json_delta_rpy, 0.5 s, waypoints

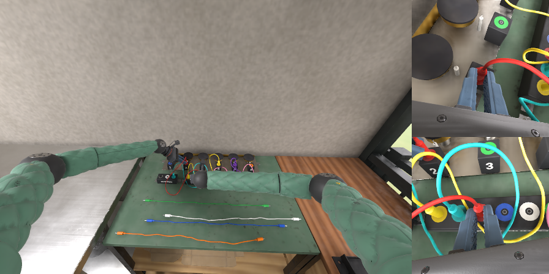R 786 64 62, 68 11 -72, 17 -99 1, 11. L 905 173 72, 14 -67 -73, -98 -20 -1, 11. Base. Camera 149 4 814, 82 3 -58, 3 -100 0

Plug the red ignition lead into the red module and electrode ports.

{"right": {"position": {"x": 0.5, "y": 0.0, "z": 1.1}, "rotation": {"roll": -0.1, "pitch": 1.5, "yaw": 0.0}, "grip": 0.00}, "left": {"position": {"x": 0.2, "y": -0.3, "z": 0.4}, "rotation": {"roll": 0.7, "pitch": 0.6, "yaw": -0.1}, "grip": 0.00}, "base": {"forward": 0.0, "left": 0.1, "turn_left": 0.0}}
